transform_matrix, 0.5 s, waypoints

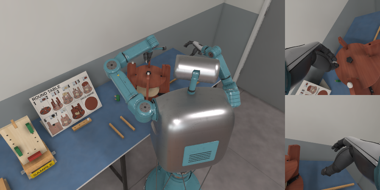R 619 -200 378, 43 51 -74, 88 -5 47, 81, tips 15 -2 124, 21 95 126, 4 94 125. L 555 113 385, -1 2 -100, -100 -7 1, 8, tips 15 -35 124, 21 -57 125, 4 -59 125. Base. Camera -607 409 1216, 70 -16 -70, -21 -98 2
right matrix: -0.205 0.880 0.428 0.619 0.858 -0.049 0.512 -0.200 0.472 0.472 -0.745 0.378; gripper: 0.081; thumb: 0.015 -0.002 0.124; index: 0.021 0.095 0.126; middle: 0.004 0.094 0.125
left matrix: 0.073 -0.997 -0.008 0.555 -0.997 -0.073 0.018 0.113 -0.019 0.007 -1.000 0.385; gripper: 0.008; thumb: 0.015 -0.035 0.124; index: 0.021 -0.057 0.125; middle: 0.004 -0.059 0.125
base: 0.000 0.000 0.000

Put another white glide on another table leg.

right matrix: -0.206 0.880 0.428 0.619 0.857 -0.049 0.513 -0.200 0.472 0.472 -0.744 0.379; middle: 0.004 0.095 0.125
left matrix: -0.138 -0.990 -0.003 0.567 -0.990 0.138 -0.001 -0.007 0.001 0.003 -1.000 0.377; gripper: 0.000; thumb: 0.016 -0.047 0.121; index: 0.020 -0.050 0.123; middle: 0.004 -0.053 0.123
